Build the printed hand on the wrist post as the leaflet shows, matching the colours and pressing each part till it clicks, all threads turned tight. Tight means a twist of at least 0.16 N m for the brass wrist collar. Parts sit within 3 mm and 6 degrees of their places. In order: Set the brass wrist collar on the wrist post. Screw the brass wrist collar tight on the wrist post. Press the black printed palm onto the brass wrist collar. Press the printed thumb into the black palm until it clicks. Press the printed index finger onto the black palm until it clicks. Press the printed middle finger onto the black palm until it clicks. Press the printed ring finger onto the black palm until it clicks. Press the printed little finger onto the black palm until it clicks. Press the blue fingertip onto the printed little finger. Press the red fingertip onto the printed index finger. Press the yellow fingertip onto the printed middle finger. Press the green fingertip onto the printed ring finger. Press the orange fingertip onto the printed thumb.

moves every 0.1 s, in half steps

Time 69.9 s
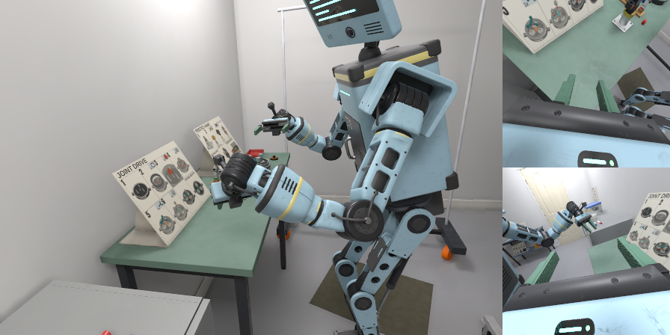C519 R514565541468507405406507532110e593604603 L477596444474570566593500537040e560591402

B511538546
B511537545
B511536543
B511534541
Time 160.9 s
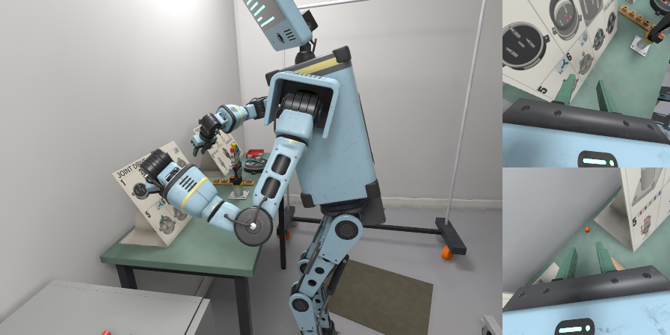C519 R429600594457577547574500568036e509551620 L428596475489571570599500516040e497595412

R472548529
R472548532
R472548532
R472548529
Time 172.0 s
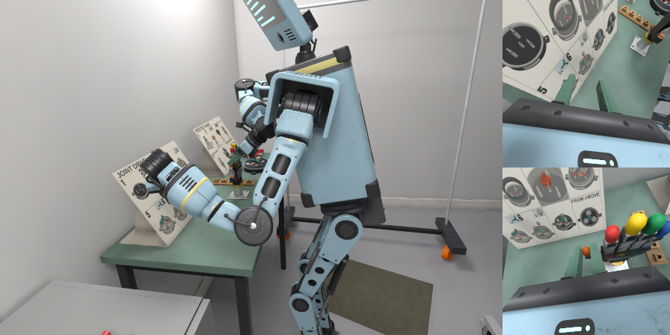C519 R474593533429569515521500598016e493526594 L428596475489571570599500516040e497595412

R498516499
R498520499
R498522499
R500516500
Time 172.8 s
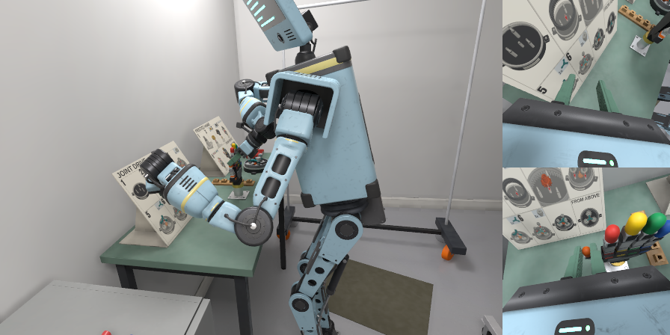C519 R474593533428568515521500598016e493527594 L428596475489571570599500516040e497595412

R498502499
hold
hold
R498502499500500497500
R498502499498500493500
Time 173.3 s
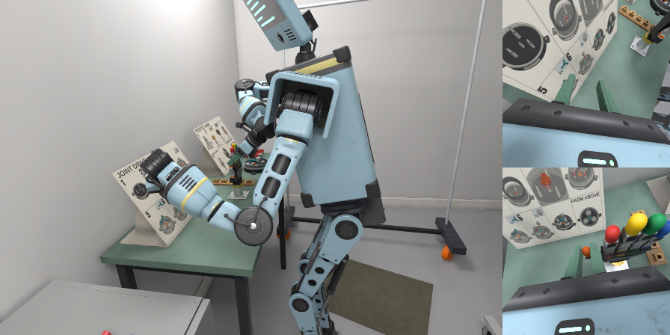C519 R474593533430569515521500598016e493526594 L428596475489571570599500516040e497595412

R498502499498500490500
R498502499498500490500
R498502499498500490500
R498502499498498490500
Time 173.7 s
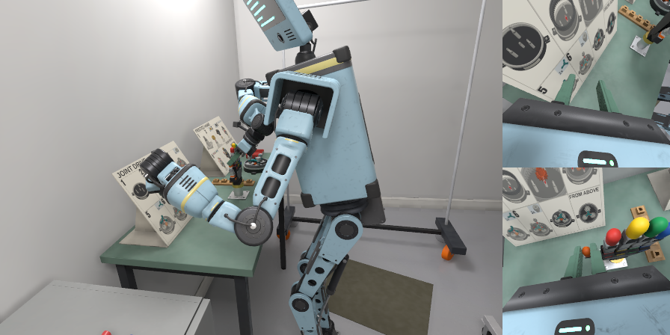C519 R474593533435574514521499598016e494526596 L428596475489571570599500516040e497595412

R498502499496500489500
R497502500496500489500
R497502500497500492500
R498502499498500493500
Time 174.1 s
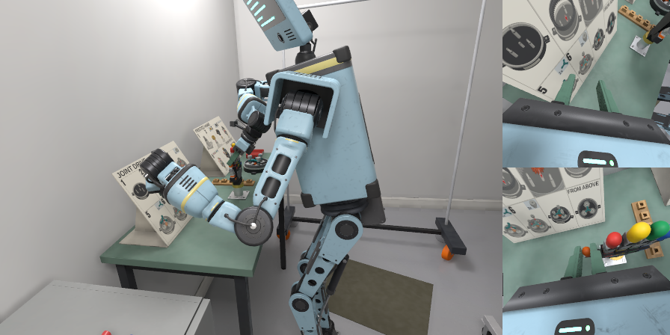C519 R474593533440579513521500598016e495526599 L428596475489571570599500516040e497595412

R498502499498500490500e502492507
R497502500498500490500
R497502500498500490500
R497500500497500492500
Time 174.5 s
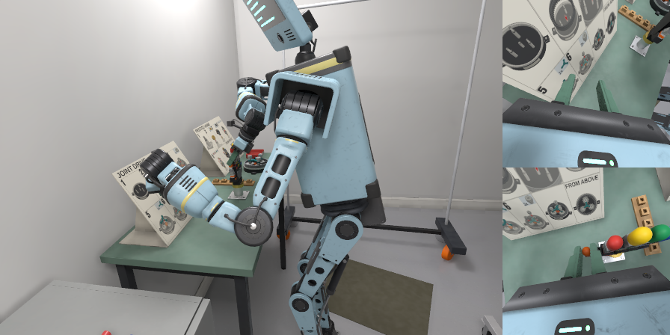C519 R474593533446583512521500598016e495524600 L428596475489571570599500516040e497595412

hold
hold
R498508499500500500500
R497516500
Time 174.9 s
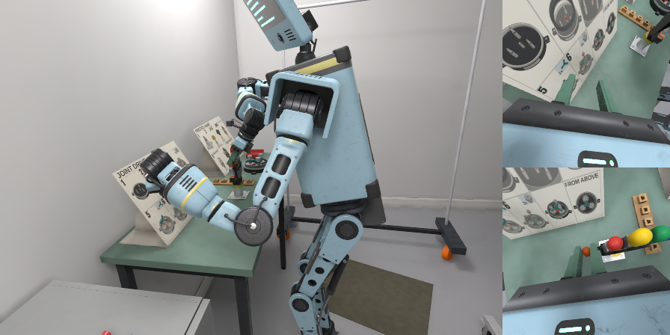C519 R474593533446584511521500598016e496525601 L428596475489570570599500516040e497595412

R497522500
R497524500
R497518500
R497510500
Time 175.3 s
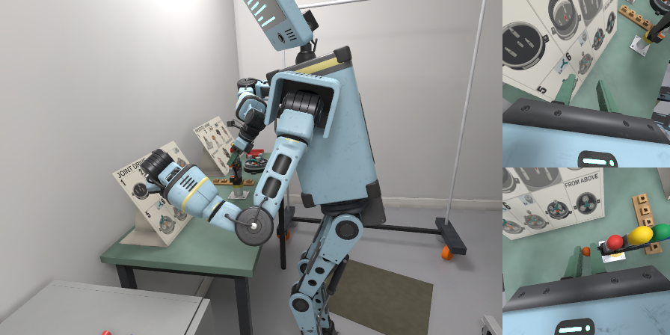C519 R474593533446583512521500598016e495525601 L428596475489571570599500516040e497595412

R497506500
R496504499
R496502499
hold
hold
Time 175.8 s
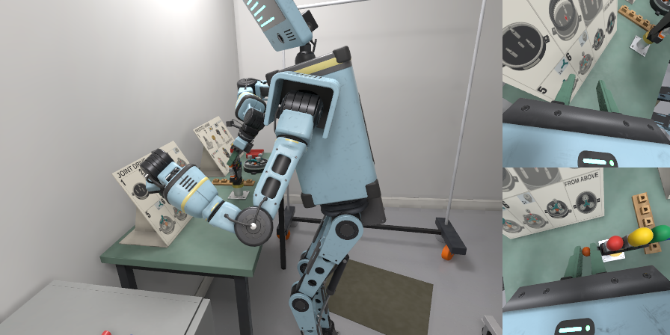C519 R474593533447584511521500598016e495525601 L428596475489571570599500516040e497595412

R496502499500500500514
hold
hold
R502502501
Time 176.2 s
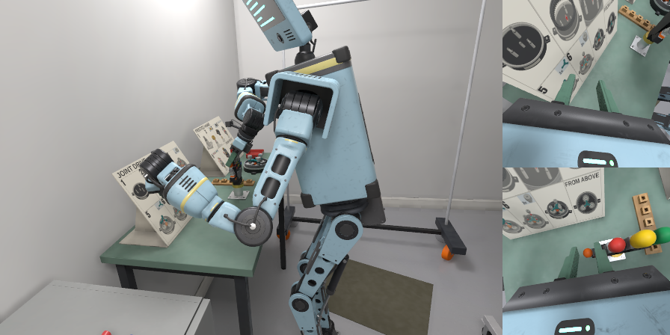C519 R473593533447584511521500598030e495525601 L428596475489571570599500516040e497595412

hold
hold
hold
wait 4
R500474500500498500500
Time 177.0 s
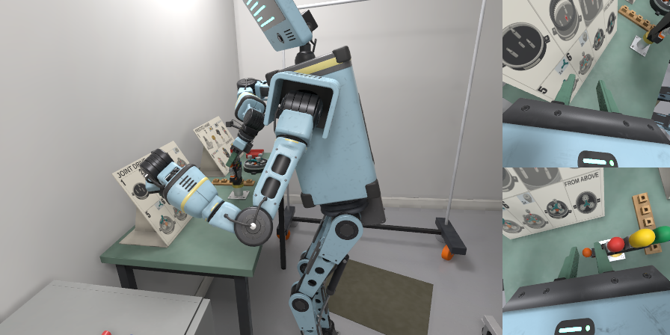C519 R473593533447584511521500598030e496525601 L428596475489571570599500516040e497595412

R501442498498494499500e509458511
R503418497498480496500
R502404494498462493500
R504390493497446492500
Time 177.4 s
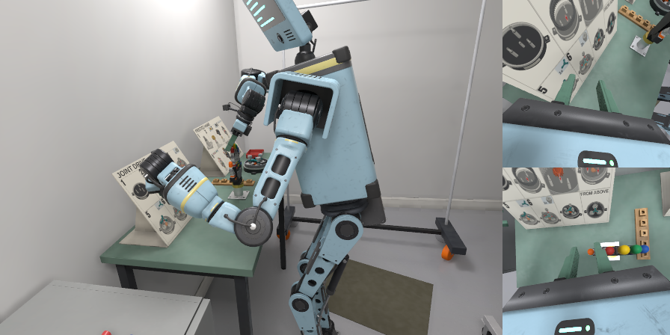C519 R474574533449586499500501600030e500514607 L428596475489570570599500516040e497595412

R505382494494436495500
R510388506493432499500e571466583
R517400523492428503500e583486591
R527426542491430508500
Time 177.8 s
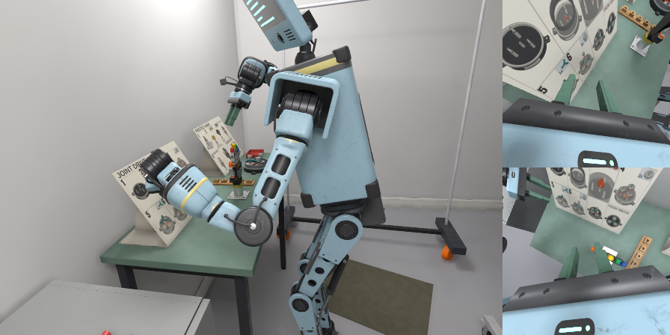C519 R476550536456584469450506586030e515507625 L428596475489570570599500516040e497595412

R535454560491436508500
R539472571491440508500
R542482579489444512500e606586579
R546494588487446515500e609608563
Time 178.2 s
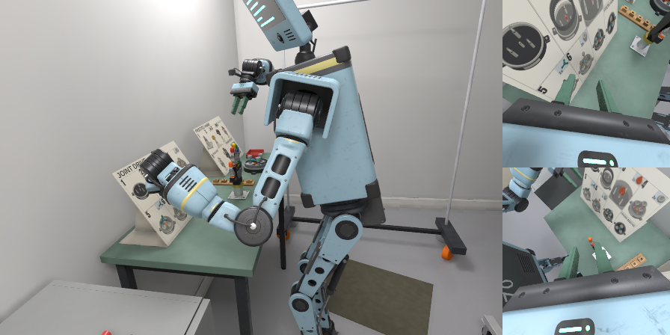C519 R485544552467577445418505556030e537519644 L428596475489570570599500516040e497595412

R542502582490452515500e601594546
R536502568491462513500e587556528
R523504541493476508500
R508504515
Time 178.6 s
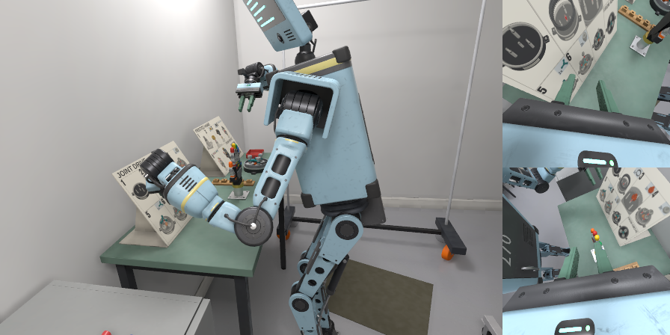C519 R492544564475571434406500535030e555533651 L428596475489571570599500516040e497595412

hold
hold
R499502502
R499500502500500500500
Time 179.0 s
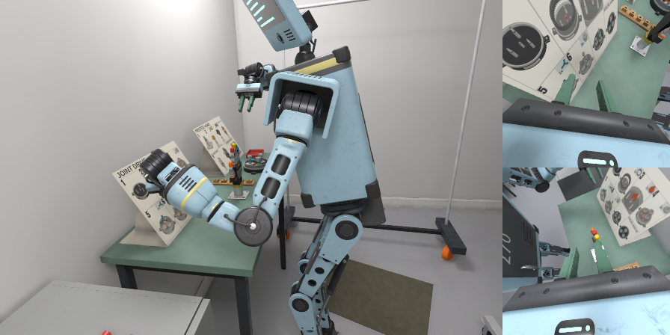C519 R491544564475571434406500535030e556533651 L428596475489571570599500516040e497595412

R500500500
hold
hold
hold
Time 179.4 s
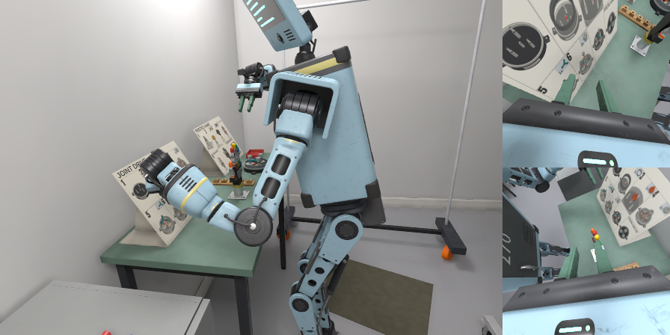C519 R491544564475571434406500535030e556533651 L428596475489571570599500516040e497595412

hold
hold
hold
hold
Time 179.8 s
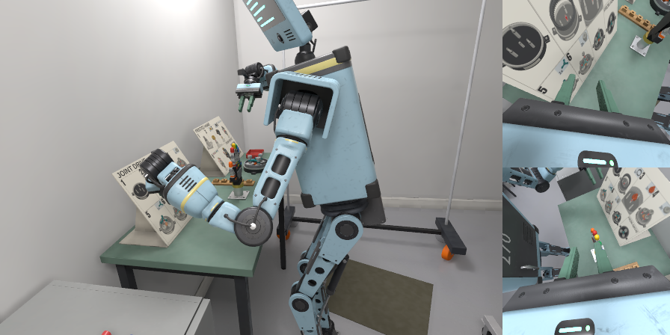C519 R491544564475571434406500535030e556533651 L428596475489571570599500516040e497595412

done
